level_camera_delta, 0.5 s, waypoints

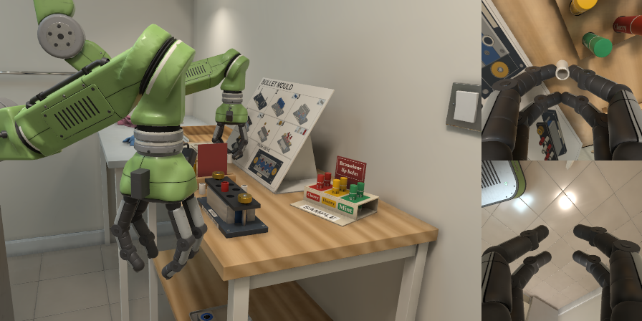R -98 272 481, 0 100 0, 94 0 -33, 28, tips 18 -22 147, 18 22 147, -18 22 147, -18 -22 147. L -18 290 1139, 0 100 0, -100 0 8, 10, tips 18 13 146, 18 -13 146, -18 -6 143, -18 6 143. Base. Camera 346, 1 26 96, 100 -4 0

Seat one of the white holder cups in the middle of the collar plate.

R500500499500500500501t500500500i500501500m500500500r500500500 L509408412497522501490t500488494i500517492m500509496r500491496 B500500500
